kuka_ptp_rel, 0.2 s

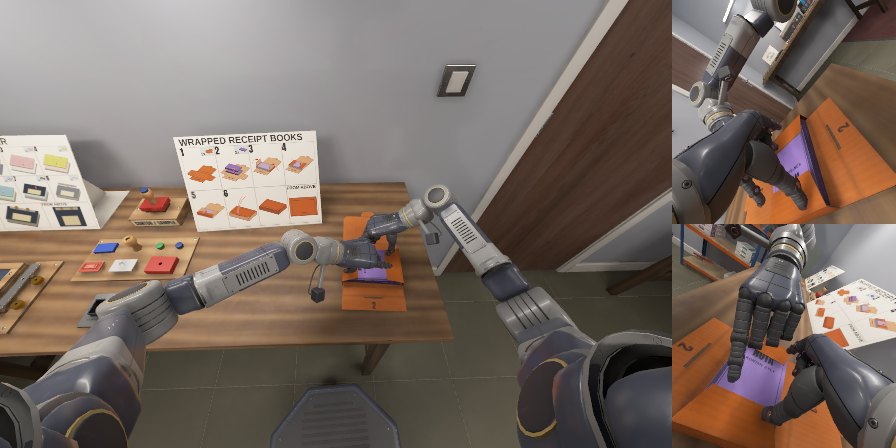R joints 42 48 -64 64 90 -80 -73, 508 -140 47, -7 21 -97, 13 97 20, 64, tips 17 -6 123, 15 104 124, 6 44 74, -10 40 66, -22 40 59. L joints 24 51 -91 83 83 -34 -56, 441 -120 55, 24 -33 -91, 10 94 -31, 75, tips 14 17 120, 15 -104 124, 6 -44 74, -10 -40 66, -22 -39 60. Torso joints 614. Base. Head -4 50. Camera 109 -5 651, 64 -5 -77, -7 -100 0

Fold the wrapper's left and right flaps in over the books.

R: PTP_REL {A1 -2.22, A2 2.04, A3 -2.70, A4 0.96, A5 -4.27, A6 0.80, A7 4.44}
R: GRIP(67.4)
L: PTP_REL {A1 -0.04, A2 0.01, A3 -0.03, A4 -0.07, A5 -0.08, A6 -0.04, A7 0.05}
L: GRIP(74.4)
SET_torso({t1 0.8})
